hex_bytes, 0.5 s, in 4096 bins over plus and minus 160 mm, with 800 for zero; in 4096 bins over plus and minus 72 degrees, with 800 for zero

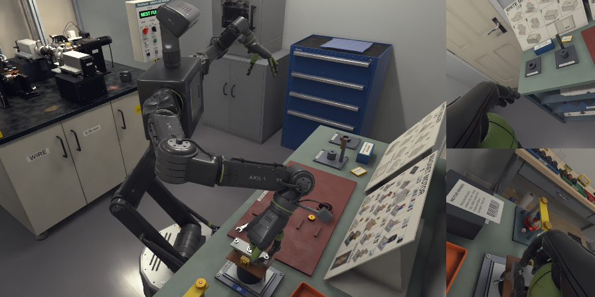R 99 665 526, 0 100 0, -81 0 -59, 6, tips 17 32 106, 18 61 108, 6 45 63, -10 42 56, -22 42 51. L 166 469 1375, 0 100 0, -99 0 15, 96, tips 15 12 123, 21 -106 124, 4 -106 125, -13 -107 122, -28 -104 102. Base. Camera 775, -1 53 85, 100 1 0

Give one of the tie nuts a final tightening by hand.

82081880080D7FB1F8ED680080080080080080080080086D8057F98677FA7ED855800800800800800800000800800800800800800800800800800800800800800800800800800
